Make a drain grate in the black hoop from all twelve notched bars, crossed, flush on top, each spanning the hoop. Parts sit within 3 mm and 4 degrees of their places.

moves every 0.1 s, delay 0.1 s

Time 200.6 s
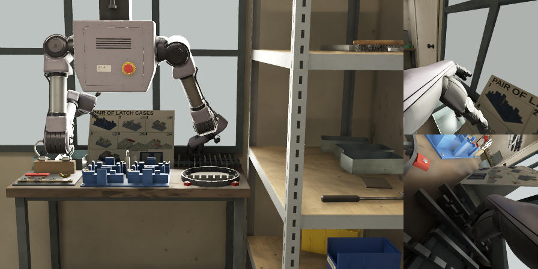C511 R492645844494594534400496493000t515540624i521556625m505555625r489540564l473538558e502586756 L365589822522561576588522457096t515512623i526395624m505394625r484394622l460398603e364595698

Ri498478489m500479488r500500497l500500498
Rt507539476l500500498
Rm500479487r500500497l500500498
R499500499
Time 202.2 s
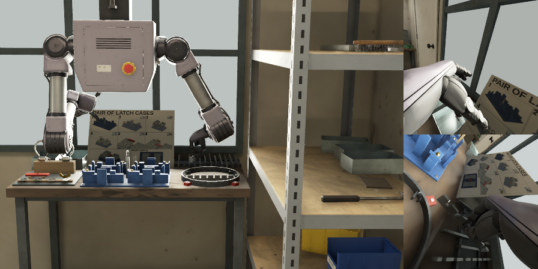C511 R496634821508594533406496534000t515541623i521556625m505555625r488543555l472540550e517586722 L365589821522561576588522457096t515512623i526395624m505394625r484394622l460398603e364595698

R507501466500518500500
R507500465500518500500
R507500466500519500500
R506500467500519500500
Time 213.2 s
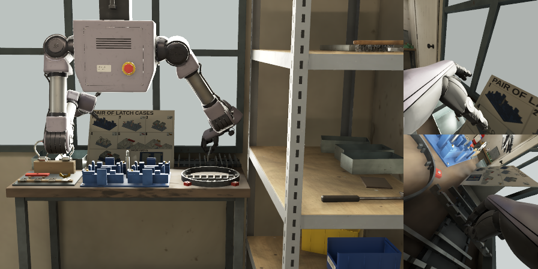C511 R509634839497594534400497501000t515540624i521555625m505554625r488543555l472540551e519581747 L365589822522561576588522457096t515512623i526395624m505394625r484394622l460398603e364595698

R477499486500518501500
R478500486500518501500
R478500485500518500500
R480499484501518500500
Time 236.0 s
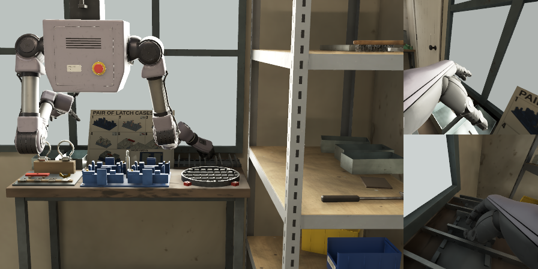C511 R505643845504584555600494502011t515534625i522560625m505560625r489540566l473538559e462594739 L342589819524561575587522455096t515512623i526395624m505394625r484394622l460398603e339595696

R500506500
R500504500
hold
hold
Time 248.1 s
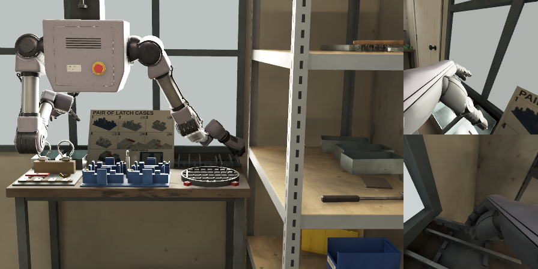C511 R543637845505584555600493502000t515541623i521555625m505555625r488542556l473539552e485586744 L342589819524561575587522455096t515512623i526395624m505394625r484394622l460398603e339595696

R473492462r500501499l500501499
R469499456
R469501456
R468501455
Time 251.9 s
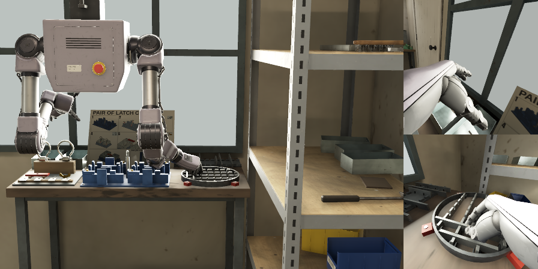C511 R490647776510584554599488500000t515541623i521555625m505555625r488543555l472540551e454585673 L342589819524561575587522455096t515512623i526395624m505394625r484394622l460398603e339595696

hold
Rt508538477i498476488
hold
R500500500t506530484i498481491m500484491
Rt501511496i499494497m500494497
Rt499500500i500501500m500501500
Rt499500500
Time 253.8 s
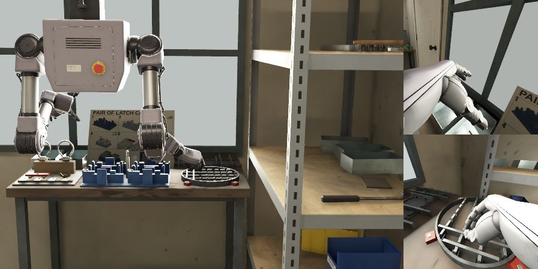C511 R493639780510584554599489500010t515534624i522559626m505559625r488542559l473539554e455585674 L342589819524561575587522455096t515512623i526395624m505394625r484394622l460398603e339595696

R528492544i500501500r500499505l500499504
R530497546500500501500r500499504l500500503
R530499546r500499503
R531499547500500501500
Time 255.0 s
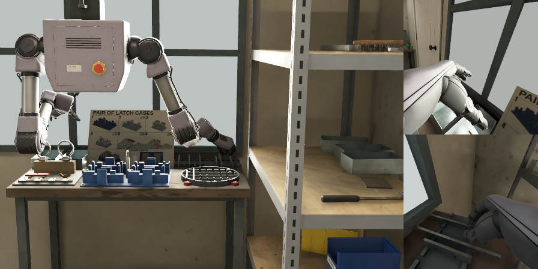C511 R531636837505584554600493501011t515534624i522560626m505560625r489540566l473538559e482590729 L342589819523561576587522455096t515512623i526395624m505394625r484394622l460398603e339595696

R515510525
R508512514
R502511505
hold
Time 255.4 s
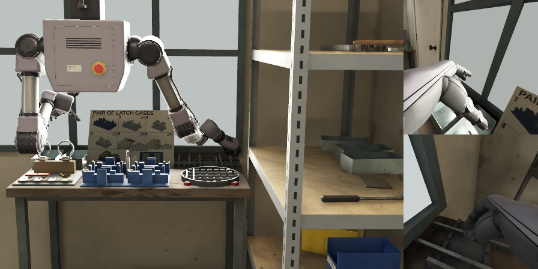C511 R537639846504584554600493502011t515534624i522560626m505560625r489540566l473538559e482587743 L342589820523561576587522455096t515512623i526395624m505394625r484394622l460398603e339595696

R500503500
hold
R500500500500500501500
hold
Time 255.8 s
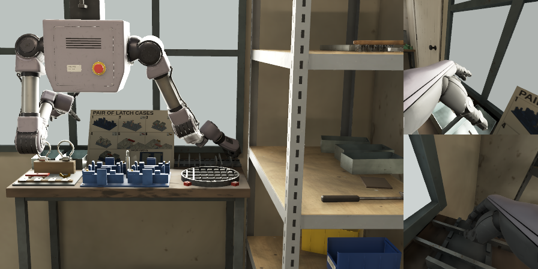C511 R537641846504584554600493502011t515534624i522560626m505560625r489540566l473538559e482587744 L342589819524561575587522455096t515512623i526395624m505394625r484394622l460398603e339595696

hold
hold
hold
R500506500
R501512500
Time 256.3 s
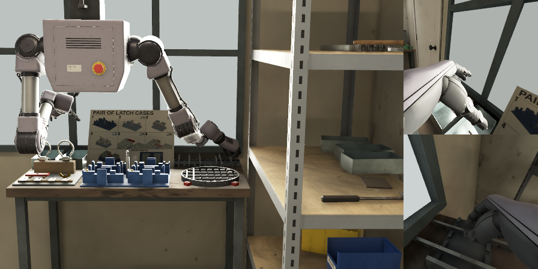C511 R537641846504584554600494502011t515534624i522560626m505560625r489540566l473538559e482587744 L342589819524561575587522455096t515512623i526395624m505394625r484394622l460398603e339595696

R500513500
R500509500501501499500
hold
R499501500500500500500
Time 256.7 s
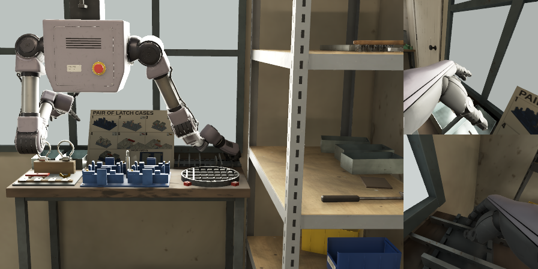C511 R537645846505584555600493501011t515534624i522560626m505560625r489540566l473538559e481587746 L342589819524561575587522455096t515512623i526395624m505394625r484394622l460398603e339595696

R500500500
Rt500503500i500496500m500497500
Rt500505500i499494500m500496500
Ri499494500m500496500
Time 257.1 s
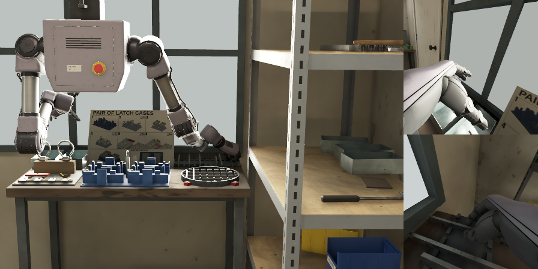C511 R537645846504584554600494502008t515535624i521558626m505558625r489540566l473538559e480587746 L342589819524561575587522455096t515512623i526395624m505394625r484394622l460398603e339595696

Rt500499500i499494499m500495500
Ri500499499m500495500
Rt501502499i500498499m500498500
Rt502520493i499491496m500495496r500500499l500500499
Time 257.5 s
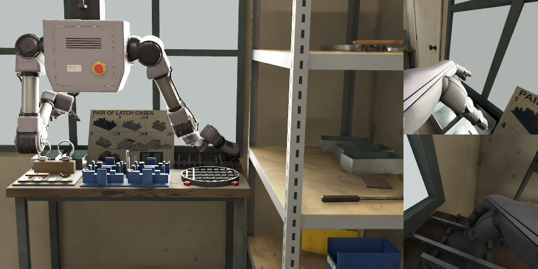C511 R537645846505584554600493502004t515535625i521554625m505553626r489540566l473538559e481587746 L342589819524561575587522455096t515512623i526395624m505394625r484394622l460398603e339595696

Rt505535484i499483493m500487492r500500497l500500497
Rt507544474i498477488m500481487
Rt507542475r500500497l500500498
Rt507541475i498476488r500500497l500500498
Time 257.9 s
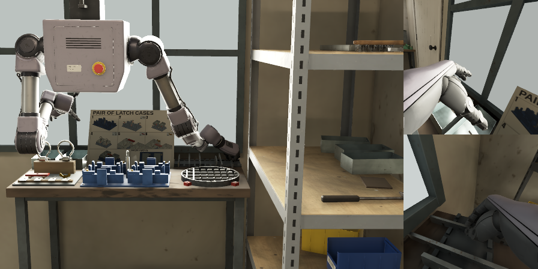C511 R537645846504584554600494502000t514539624i521554625m505553625r489540563l473538557e480587746 L342589819524561575587522455096t515512623i526395624m505394625r484394622l460398603e339595696

Rl500500498
Rr500500497l500500498
hold
R500498498r500501497l500501498
R500495494
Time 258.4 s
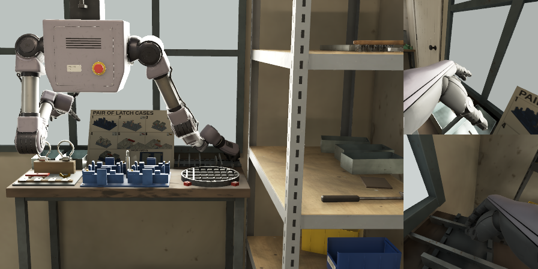C511 R537645846505584554600494502000t514539624i521554625m505554625r489540559l473538554e480587746 L342589819524561575587522455096t515512623i526395624m505394625r484394622l460398603e339595696

R501488494
R501479497r500501499l500501498
R497474493
R490476482
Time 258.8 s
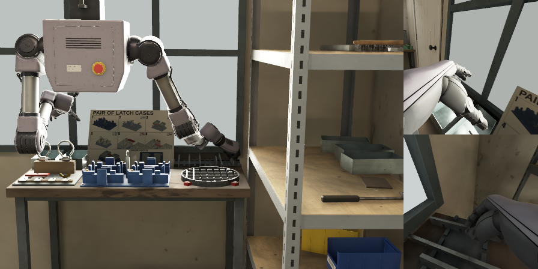C511 R537641843505584554600494502000t514539624i521554625m505554625r488541557l473539552e482588742 L342589819524561575587522455096t515512623i526395624m505394625r484394622l460398603e339595696

R483485469
R479494459
R477499456
R476500454
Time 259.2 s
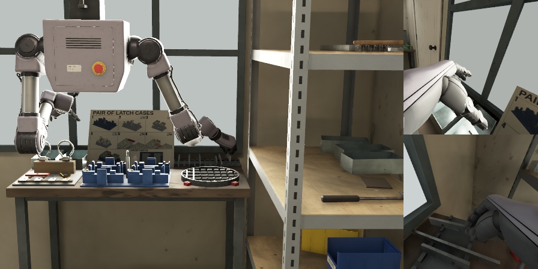C511 R531634832505584554600493502000t514539624i521554625m505554625r488542557l472539551e485590726 L342589819524561575587522455096t515512623i526395624m505394625r484394622l460398603e339595696

R476501453
R476501454
R476501453
R475501453
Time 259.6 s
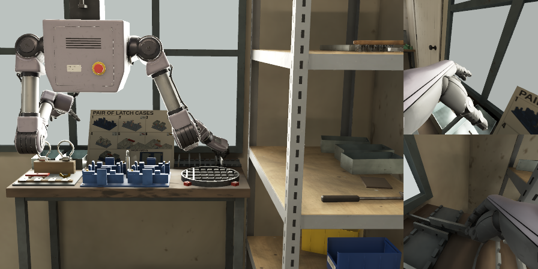C511 R520634813505584554600493502000t514539624i521554625m505554625r488542557l472539551e484589705 L342589819524561575587522455096t515512623i526395624m505394625r484394622l460398603e339595696

R476502454
R476501455
R477502456
R479502460
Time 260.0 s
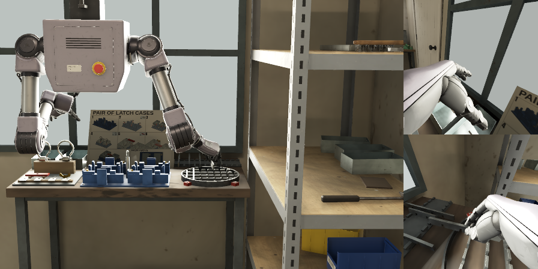C511 R509635793505584554600493502000t514539624i521554625m505554625r488542557l472539551e479586686 L342589819524561575587522455096t515512623i526395624m505394625r484394622l460398603e339595696

R482503467
R487505475
R491506483
R495507491
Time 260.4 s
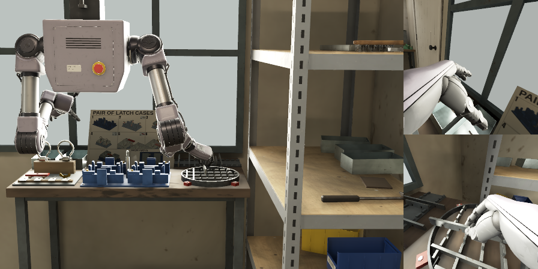C511 R502636779505584554600493502000t514539624i521554625m505554625r488542557l472539551e471581673 L342589819524561575587522455096t515512623i526395624m505394625r484394622l460398603e339595696

R498505497t509540476m500480487r500501499l500501500
R500502499
hold
hold
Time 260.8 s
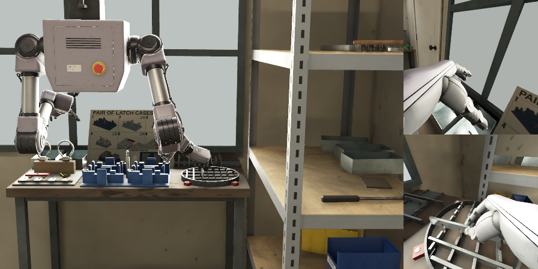C511 R500638776505584555600493502000t515539624i521554625m505553625r488543556l472540551e469581671 L342589819524561575587522455096t515512623i526395624m505394625r484394622l460398603e339595696

hold
R500501501501501499500
R500502500502502499500
R499503500502503498500
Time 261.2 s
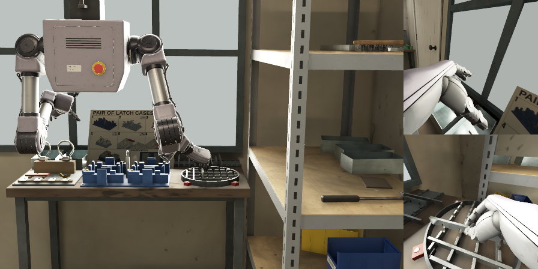C511 R500639776505584555600493501000t515539624i521554625m505553625r488543556l472540551e469581671 L342589819524561575587522455096t515512623i526395624m505394625r484394622l460398603e339595696

R500503500502502498500
R500504500501501499500
R500505500
R497505500
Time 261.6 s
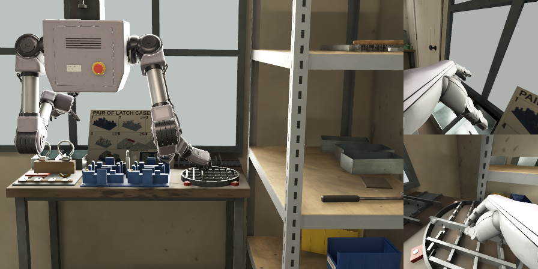C511 R500640776509582557600491498000t515539624i521554625m505553625r488543556l472540551e467582672 L342589819523561575587522455096t515512623i526395624m505394625r484394622l460398603e339595696

R494504500
R494503500
R497503500
R499505500
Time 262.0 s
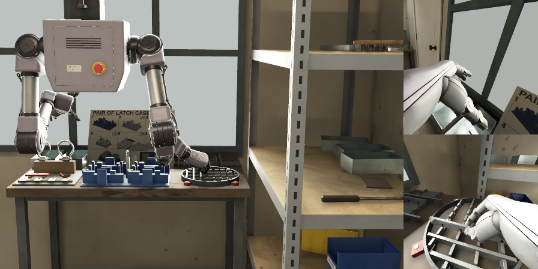C511 R498642776509582557600491498000t515539624i521554625m505553625r488543556l472540551e464583672 L342589819523561575587522455096t515512623i526395624m505394625r484394622l460398603e339595696

R500507499
R500507499
R500507500
R500505500
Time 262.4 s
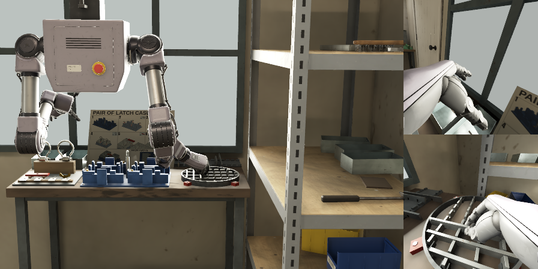C511 R498645776509582557600491498000t515539624i521554625m505553625r488543556l472540551e463583673 L342589819524561575587522455096t515512623i526395624m505394625r484394622l460398603e339595696

R500503500t507540476i498475487
hold
hold
R500501500t506531484i498481491m500485491
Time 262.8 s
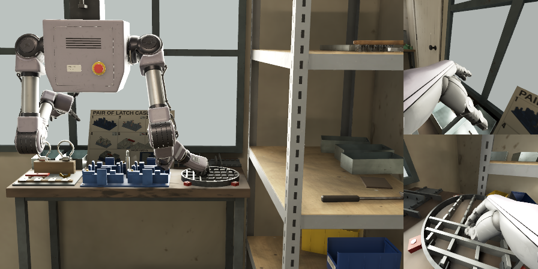C511 R498647776509582557600491498000t514539624i521554625m505553625r488543556l472540551e463584673 L342589819524561575587522455096t515512623i526395624m505394625r484394622l460398603e339595696

Rt502511496i499493497m500494497
Rt500499500i500501500m500501500
hold
Ri500501500m500501500
Rt500500499
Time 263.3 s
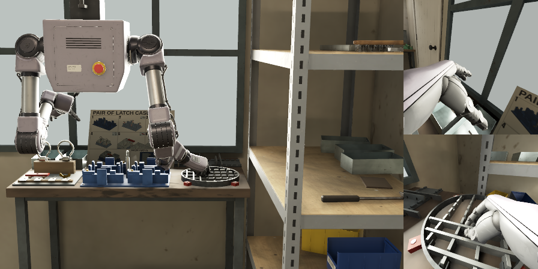C511 R498647776509582557600491498004t514537624i521555626m505555625r488543556l472540551e463584673 L342589819524561575587522455096t515512623i526395624m505394625r484394622l460398603e339595696

Rt500498500i500503500m500503500
Rt500496500i500504500m500504500
Rt500496500
Rm500501500
Rt500497500
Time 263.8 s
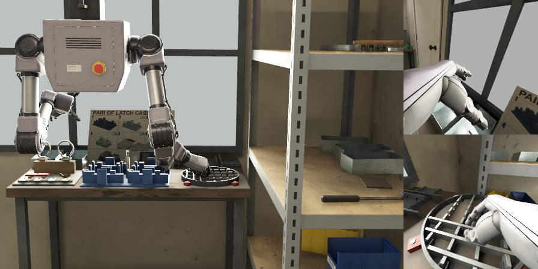C511 R498647776509582557600491498009t515535624i522559626m505559625r488543556l472540551e463584673 L342589819524561575587522455096t515512623i526395624m505394625r484394622l460398603e339595696

R499499500t499497500
R499496500
R500490500
R501483503
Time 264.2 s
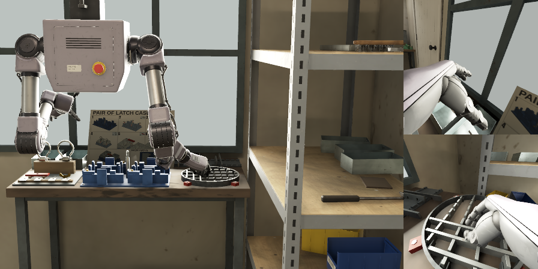C511 R498646776508582557600491498012t514532623i522560626m505559625r488543556l472540551e463584673 L342589819524561575587522455096t515512623i526395624m505394625r484394622l460398603e339595696

R506477516t500501501r500499502l500499502
R511476532t501502501r500498506l501498505
R516483545500499500500m500501500r500497507l501498506
R518492550499499501500r500498506l500499505
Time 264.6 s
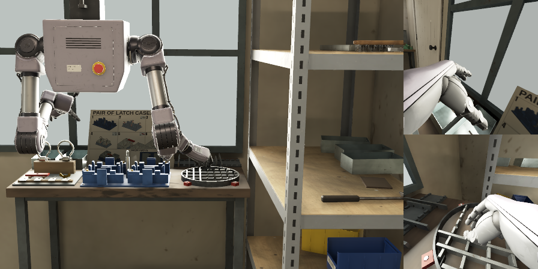C511 R501637785508582557600491498012t514533624i522560626m505559625r488541560l473539554e467585677 L342589819524561575587522455096t515512623i526395624m505394625r484394622l460398603e339595695

R519497552r500499504l500499503
R519498554r500500503l500500502
R519499553499499500500
R519499552l500500501
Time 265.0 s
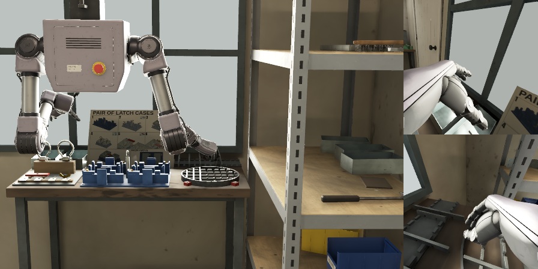C511 R510636808507583556600492500011t515534624i522560626m505560625r489540565l473538559e473592697 L342589819523561576587522455096t515512623i526395624m505394625r484394622l460398603e339595696

R519499552
R519499553500500501500
R518501551499499501500
R517503547
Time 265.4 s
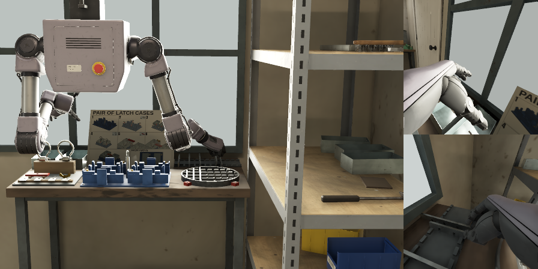C511 R518635829505583555600493501011t515534624i522560626m505560625r489540566l473538559e476594719 L342589819523561576587522455096t515512623i526395624m505394625r484394622l460398603e339595695

R513506539
R509509529
R505511516
R502511506
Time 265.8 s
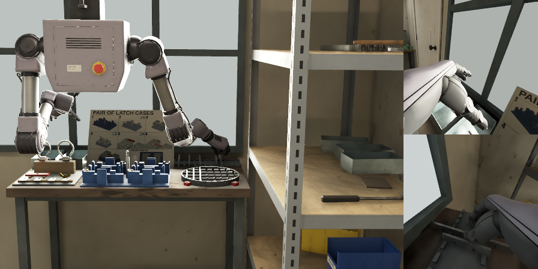C511 R524638845505584555600493501011t515534624i522560626m505560625r489540566l473538559e475591738 L342589819523561576587522455096t515512623i526395624m505394625r484394622l460398603e339595696

R500507501
hold
R500500500
hold
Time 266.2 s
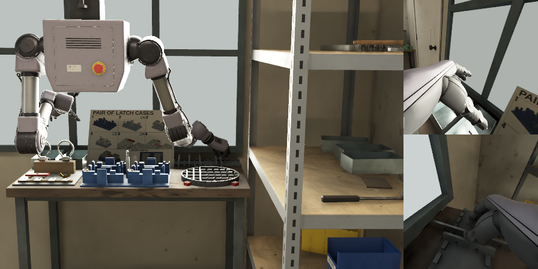C511 R524641846505584555600493501011t515534624i522560626m505560625r489540566l473538559e474591741 L342589819524561575587522455096t515512623i526395624m505394625r484394622l460398603e339595695

hold
hold
R501506500
R501512499500499501500
R500512499
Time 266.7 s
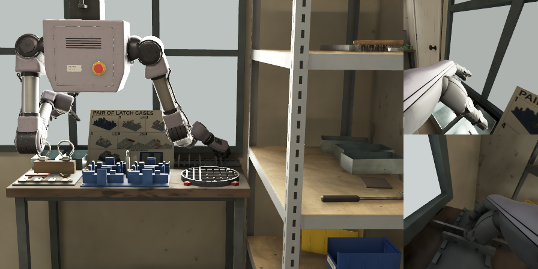C511 R524642845505584555600493501011t515534624i522560626m505560625r489540566l473538559e474591741 L342589819524561575587522455096t515512623i526395624m505394625r484394622l460398603e339595696

R500508500500500500500
R500504500
hold
hold
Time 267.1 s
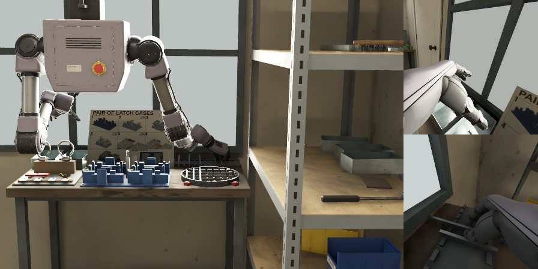C511 R524645845504584555600494502011t515534624i522560626m505560625r489540566l473538559e474591742 L342589820524561575587522455096t515512623i526395624m505394625r484394622l460398603e339595696

R500501500t500501500i500497499m500499500
Rt500504500i499494499m500496500
Rm500496500
Rt500498500i500496500m500495500
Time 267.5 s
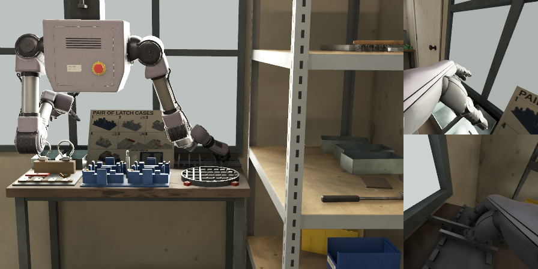C511 R524645845504584555600494502006t515536624i521556625m505558625r489540566l473538559e474591742 L342589819524561575587522455096t515512623i526395624m505394625r484394622l460398603e339595696

Rt500498500i500501500m500495500
Rm500495500
Rt501509498i500496499m500497499
Rt503526490i499487495m500491494r500501498l500500498
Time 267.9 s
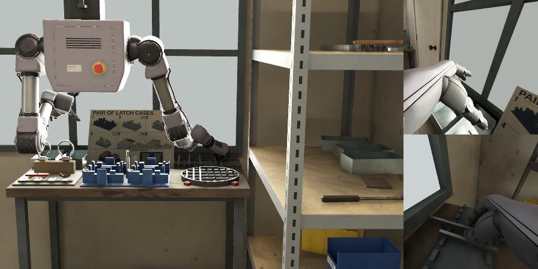C511 R524645845504584555600494502005t515535624i521556625m505553626r489540566l473538559e474591742 L342589819524561575587522455096t515512623i526395624m505394625r484394622l460398603e339595696

Rt505539479i498480491m500483489r500500497
Rt506541476i498478489m500480487r500500497l500500497
Ri498477489r500500497
Ri498477488r500500497l500500498
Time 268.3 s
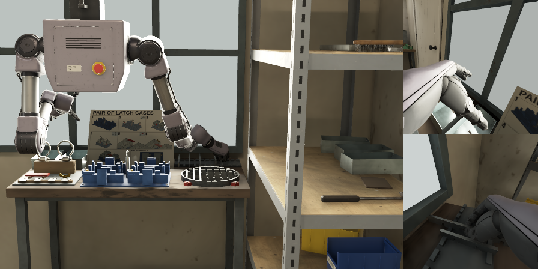C511 R524645845504584555600494502000t515539623i521554625m505553625r489540563l473538557e474591742 L342589819524561575587522455096t515512623i526395624m505394625r484394622l460398603e339595696

Rm500480487r500500497l500500498
Rr500501497l500500498
R500499499
R500499494i498477488r500501498l500501498
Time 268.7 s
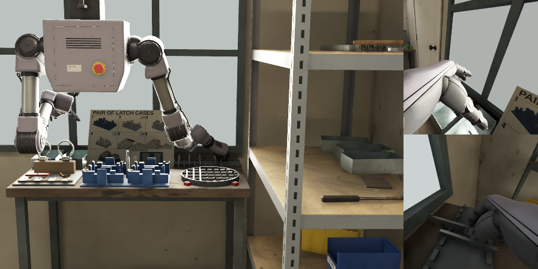C511 R524645845504584555600494502000t515539623i521554625m505553625r488541559l473538554e474591742 L342589819524561575587522455096t515512623i526395624m505394625r484394622l460398603e339595696

R500497490
R500490490r500501498l500501498
R500482493
R499475491
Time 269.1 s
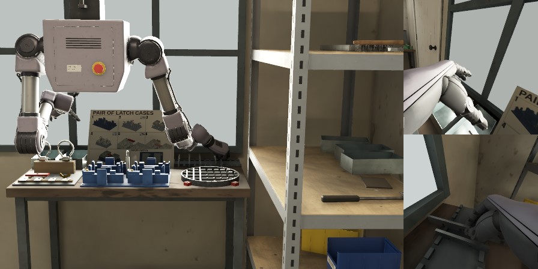C511 R524643841504584554600494502000t515539624i521554625m505553625r488542557l473539552e475591738 L342589819524561575587522455096t515512623i526395624m505394625r484394622l460398603e339595696

R497474485r500501499l500501499
R494481469
R490491455
R488499447
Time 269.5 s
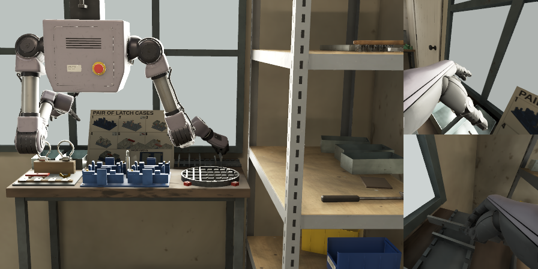C511 R522634832504584555600494502000t515539624i521554625m505553625r488543555l472540551e478592728 L342589820524561575587522455096t515512623i526395624m505394625r484394622l460398603e339595696

R488501446
R488501447
R488501445
R488501445
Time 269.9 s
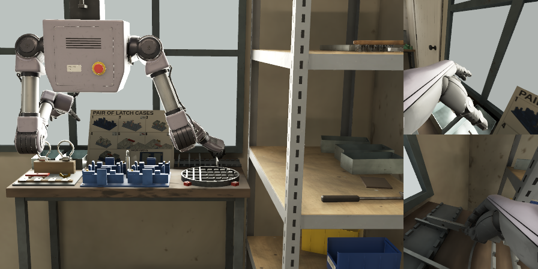C511 R516634809504584555600494502000t515539624i521554625m505553625r488543555l472540551e481590704 L342589819524561575587522455096t515512623i526395624m505394625r484394622l460398603e339595696

R488501445
R489502449
R490503453
R492504463
